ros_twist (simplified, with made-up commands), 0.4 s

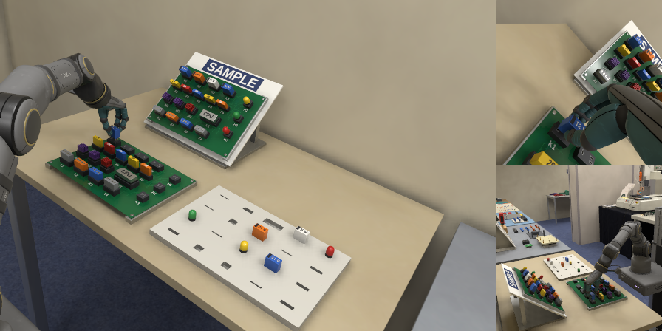R 584 313 41, 2 1 -100, 100 1 2, 10, tips 12 28 104, 19 51 105, 6 51 105. Base. Camera -52 -471 581, 74 43 -52, 57 -81 14

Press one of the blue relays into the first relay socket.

twist: {linear: {x: 0.001, y: -0.001, z: -0.033}, angular: {x: 0.00, y: 0.00, z: 0.00}}
gripper: {position: 0.000}
thumb: {thumb_x: 0.000, thumb_y: 0.000, thumb_z: 0.000}
index: {index_x: 0.000, index_y: 0.000, index_z: 0.000}
middle: {middle_x: 0.000, middle_y: 0.000, middle_z: 0.000}
cmd_vel: {linear: {x: 0.000, y: 0.000}, angular: {z: 0.000}}
